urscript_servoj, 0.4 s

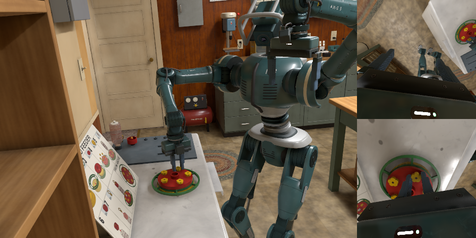R joints 96 28 -114 89 -85 69 -11, 493 -127 53, 1 0 -100, -94 33 -1, 24. L joints -22 142 39 78 135 -103 22, 433 318 445, 0 0 -100, 0 -100 0, 110. Torso joints 421. Base. Camera 1187 716 653, -61 -72 -34, -74 67 -8
servoj([1.6687, 0.4865, -1.9844, 1.5537, -1.4768, 1.2046, -0.1971]) # right
rq_move(199) # right
servoj([-0.3913, 2.4731, 0.6888, 1.3599, 2.3628, -1.7922, 0.3762]) # left
rq_move(0) # left
set_torso([0.421])
set_base([0.000, 0.000, 0.0000])

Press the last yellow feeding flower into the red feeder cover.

servoj([1.6406, 0.4782, -1.9935, 1.5317, -1.4867, 1.1848, -0.2067]) # right
rq_move(254) # right
servoj([-0.4009, 2.4804, 0.6901, 1.3460, 2.3642, -1.7942, 0.3708]) # left
set_torso([0.419])
set_base([0.000, 0.000, 0.0001])
